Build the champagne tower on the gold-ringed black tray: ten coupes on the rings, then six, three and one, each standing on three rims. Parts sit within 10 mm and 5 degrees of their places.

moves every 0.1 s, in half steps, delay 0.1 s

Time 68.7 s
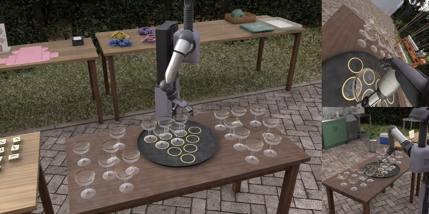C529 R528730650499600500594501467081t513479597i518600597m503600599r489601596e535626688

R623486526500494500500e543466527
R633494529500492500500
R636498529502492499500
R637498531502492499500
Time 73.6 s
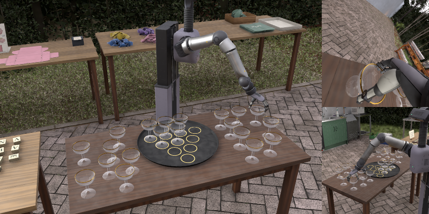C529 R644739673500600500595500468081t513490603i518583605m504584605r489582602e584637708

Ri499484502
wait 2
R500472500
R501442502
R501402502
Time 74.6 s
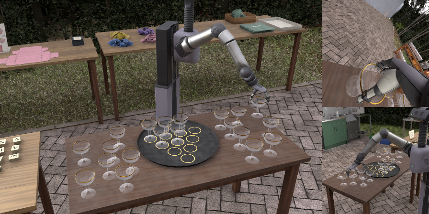C529 R644718673500600500595500468081t513490603i518583605m504584605r489582602e583623719

R455420484501512502500
R425452472500518500500e459454506
R397474461500526500500e441454482
R377488451500532500500
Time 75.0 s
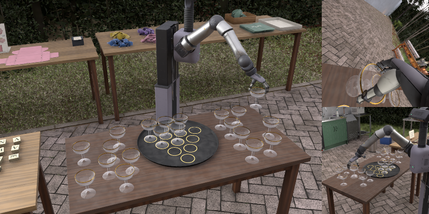C529 R636706669500600500592500461081t513490603i518583605m504584605r489582602e577615722

R367496448500536500500
R363498446500538500500
R363498449500540500500
R361500447500540503500
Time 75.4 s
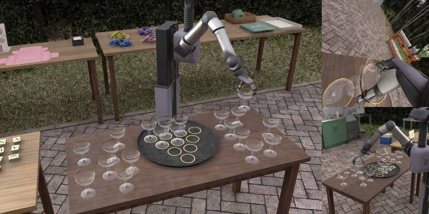C529 R615705660501600500583500444081t513490603i518583605m504584605r489582602e564609717

R361500447500542503500e449482483
R361500447500542503500e480490497
R361498447500544500500e489494499
R363498446500544500500t498530503m500491500r502494501
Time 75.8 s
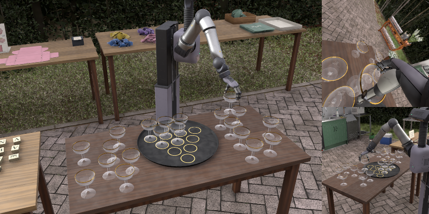C529 R592705651500600501567500426081t513490603i518583605m504584605r489582602e558607715

R366498447498544501500
R366502447498544501500e486508478
R368510450498542501500e499518473
R379532454498540501500e507532457
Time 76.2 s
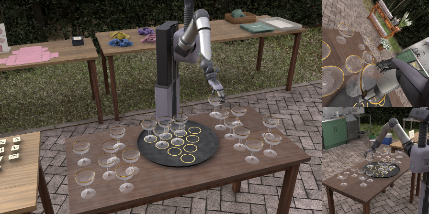C529 R570705642501600500547500412081t512490603i518583605m504584605r490583602e556608712

R392558457498536501500e509548440
R401582460500532500500e514566426
R406596463500528500500
R424596470498524501500
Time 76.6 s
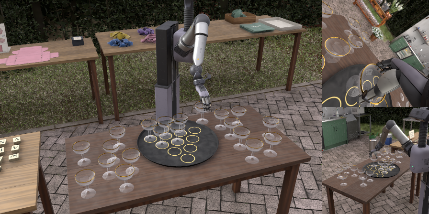C529 R552715635501600501528500404081t512490603i518583605m504584605r490583602e557617701

R441588479498518501500
R466560488t500530503i498484502r501494501
hold
R496508501
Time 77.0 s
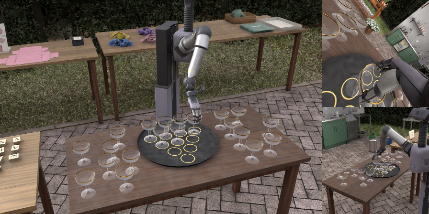C529 R544728631501600500519500402081t512490603i518583605m504584605r490583602e559626694

hold
hold
hold
R502512503501500504500
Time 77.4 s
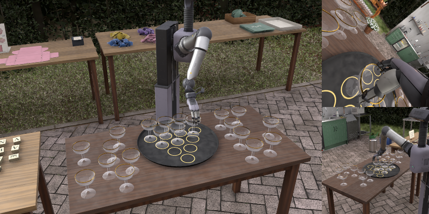C529 R543730631501600500519500402081t512490603i517583605m504584605r490583603e559627693

R504526505
R504534505501500504500
R502534503
R501526502t501530503r501495500
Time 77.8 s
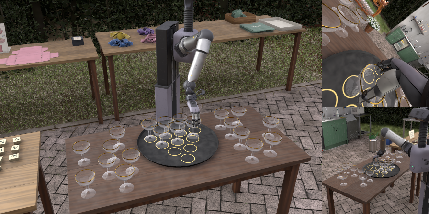C529 R543734631499600501519501402081t512490603i517583605m504584605r490583603e561630692

R501518502
R501512502
R500506503
R500502503
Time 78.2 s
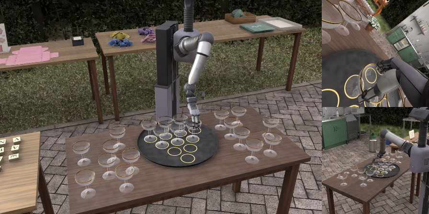C529 R544737631498600501519501402081t513490603i517583605m503584605r489583602e562634690

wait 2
R500500503t500515503i500492502m500496500r501497500
Rt501500500i500499500m500500501r500500501
Rt500499500i500501500m500501500r500502500
Rt500498499i500502500m500503500r500503500
Rt500498500i500503500m500504500r500504500
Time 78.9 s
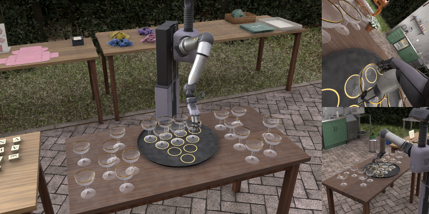C529 R543738631498600501519501402081t513487602i517586605m503586606r489584602e562634690

Rt500496498i500507497m500508498r500510498
Rt500489494i500510494m500512494r500512495
Rt498491494i500514491m500511494
Rt498495496i500513491r500508495
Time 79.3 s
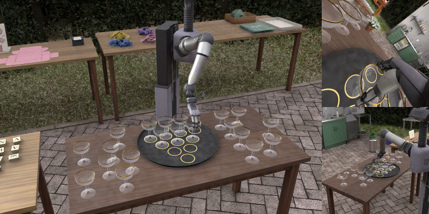C529 R543738632498600501519501402081t513483601i517591603m503593604r489593601e562634690

Rt500500499i500505495m500503498
R503482500i500500499
R509456498500498500500i500498502
R524440495500490500500
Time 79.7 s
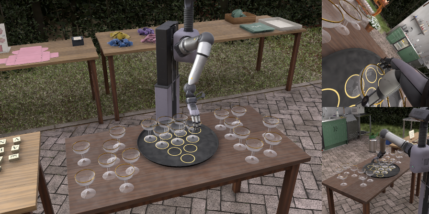C529 R544737631498600501519501402081t513478597i517601596m503600599r489601596e561632691

R546444488499478498500
R570460479499468498500e485476509
R589478472499462498500
R601490471500458497500
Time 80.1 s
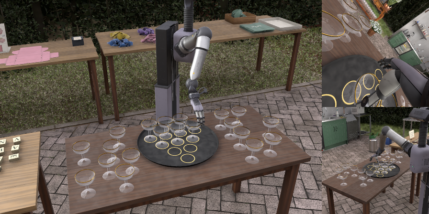C529 R551729629499600500531501405081t513478597i517600598m503600599r489601596e559627693

R607496468500456497500
R610496466499454498500
R612498465499454498500
R614498465500454500500
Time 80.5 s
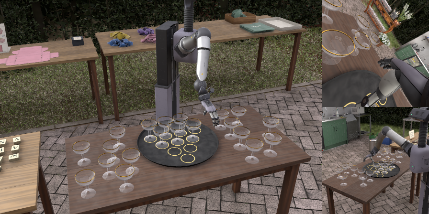C529 R569728623500600500553500415081t513478597i517600598m503600599r489601596e558630691

R616498464500454500500
R619496464500454500500
R623496463500454500500
R620498466499456498500
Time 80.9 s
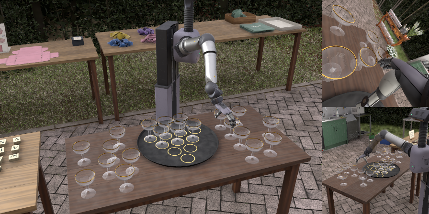C529 R588728617500600500573500432081t513478597i517600598m503600599r489601596e566641689

R610500469499460498500
R585500475499468498500
R550498487
hold
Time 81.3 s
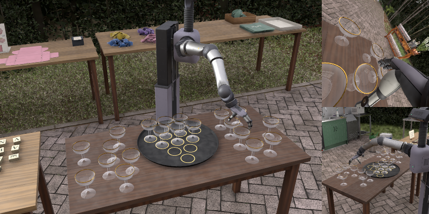C529 R604728611500600500586501449081t513478597i517600598m503600599r489601596e568655687

hold
hold
R500496503500500500500
hold
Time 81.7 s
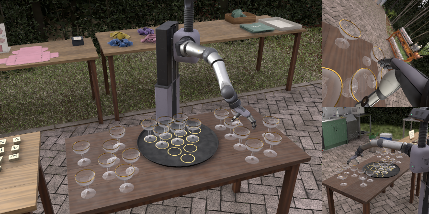C529 R606728611500600500587500451081t513478597i517600598m503600599r489601596e568656687

hold
R500510503
R500524503
R498538501
R498546501
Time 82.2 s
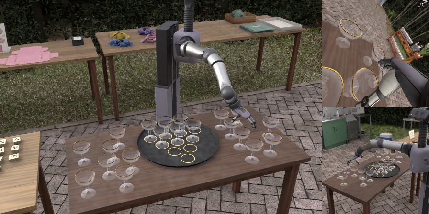C529 R606731611500600500587500451081t513478597i517600598m503600599r489601596e568659687

R498546501
R500538503
R500524503
hold
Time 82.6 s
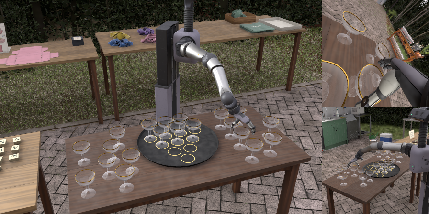C529 R606738611500600500587500451081t513478597i517600598m503600599r489601596e567664686

hold
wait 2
Rt500507504i500490506m500491505r500492505
Rt500512506i500487507m500487506r500488506
Rt500511506i500485506m500488505r500488506
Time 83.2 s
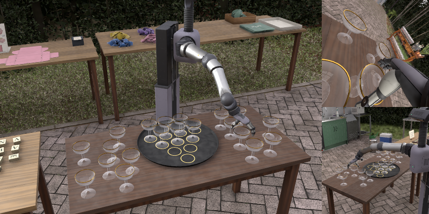C529 R606739611500600500587500451081t513481599i517597601m503597601r489597598e567665686

Ri500485503m500488502r500489503
Rt500493496i500496501m500490501r500490501
Ri500504499m500487500r500488500
Rt500504501i500496501m500499500r500493500
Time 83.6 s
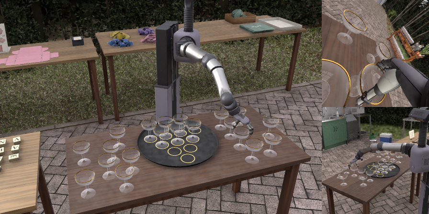C529 R606738611500600500587500451081t513485601i517584605m503584605r489585602e567665686

Rt500522507i500487502m500498500
Rt500534508i500480502m500497500r500497500
Rt500536506i500483501m500493500r501495500
Ri499485501m500492500
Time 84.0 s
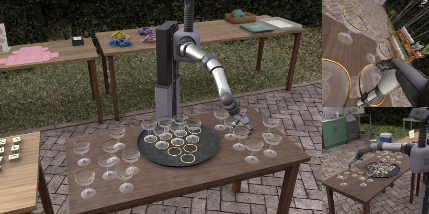C529 R606738611499600501587501451081t513486602i518579606m503581605r489580602e567665686

Rt500533505m500491500r501493501
hold
Rt500532505
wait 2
R501476502
R501448502
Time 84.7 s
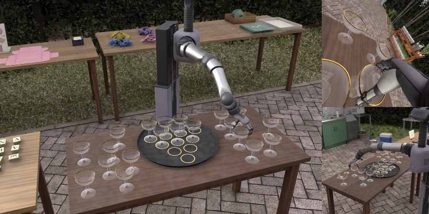C529 R606738611499600501587501451081t513486602i518579606m503581605r489580602e568664686

R501412502t498531505m501491500r502494500
R500384503
R498368504
R495366506e498414517
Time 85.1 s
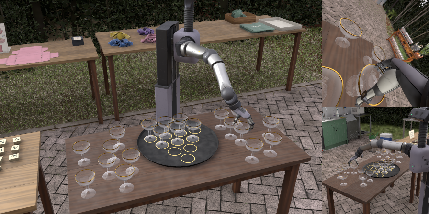C529 R606725611500600500587500451081t514486602i518580606m503581605r489580602e569653688

R487386513
R471412522500498500500
R448442540500496500500
R425466560
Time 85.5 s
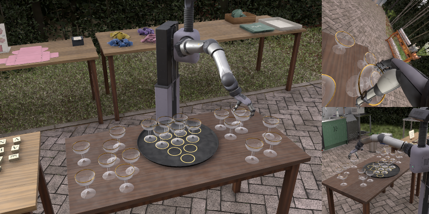C529 R604708613500600500587500451081t513486602i518580606m503581605r489581602e568639692

R406480575500494500500t498530505
R396490585e450404536
R391492588500496500500
R390496590500496500500
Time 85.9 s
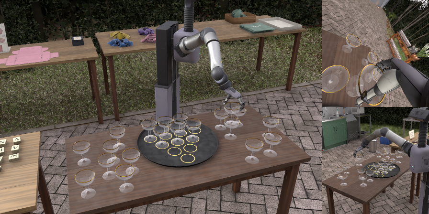C529 R589705624500600500589500454081t513486602i518579606m503581605r489581602e561623698

R390496590
R389496588
R390496590501500502500t497529505i498485501r502493501
R389498588501502502500e480462536
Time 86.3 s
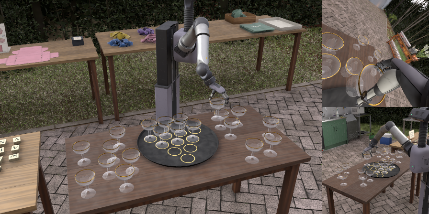C529 R571704638501600500589499455081t513486602i518579606m503581605r489581602e551612704

R395502583501504502500e499476531
R406508575500506500500e513490520
R427528559e514506499
R446552541500504500500
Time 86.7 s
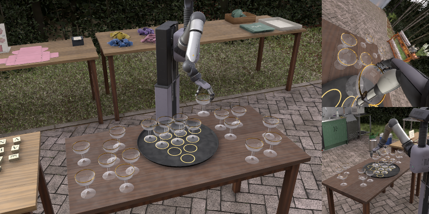C529 R555705651501600500588499453081t512486602i518579606m503581605r489581603e551609708

R463584528t499528505r502494500
R476606518501502502500
R485610514
R492598509
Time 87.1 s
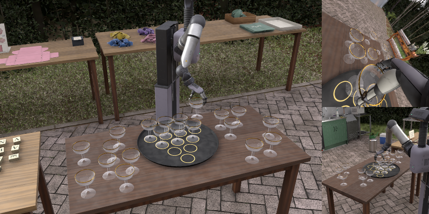C529 R549716655501600500588499452081t512486602i518579606m503581605r489581602e550613701

R495564506
hold
hold
hold
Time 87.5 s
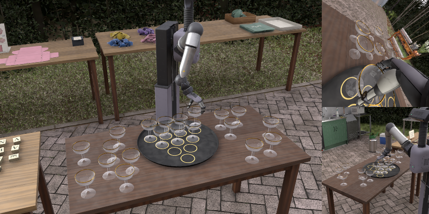C529 R547729656500600500588500452081t512486602i518579606m503581605r489581602e546621693

Rt500527505r501493501
R501498502
R503506500500500503500
R506520501502500506500
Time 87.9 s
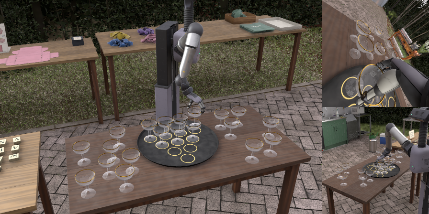C529 R548730656500600500587500452081t513486602i518579606m503581605r489580603e546621693

R507530502502500506500r502495500
R507532502
R501528502
R501522502
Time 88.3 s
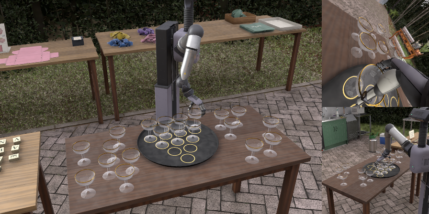C529 R548734656497600501587503452081t513486602i518579606m503581605r489581603e547624691

R501516502
R501510502
hold
hold
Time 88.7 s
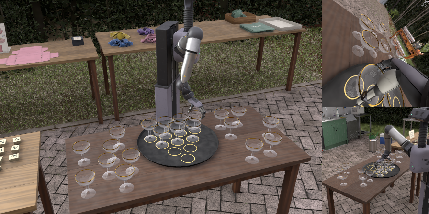C529 R548737656497600501587503452081t513486602i518579606m503581605r489581603e546626690

R500500503t499526505r501494500
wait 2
Rt499513504i499492501m501496501r501497500
Rt500501500i500500501m500500501r501500500
Rt500499499i500501500m500501500r500502500
Rt500497498i500502500m500503499r500503500
Rt500497498i500502500m500504500r500503500
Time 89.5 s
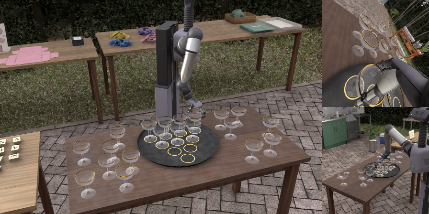C529 R548737656498600501587503452081t513484601i518582606m503582606r489582602e546626689

Rt500494496i500509497m500512497r500512498
Rt499492494i500516492m500515494r501514496
Rt500496497i500518490m500514494r501512495
Rt499500500i500511494r500509495
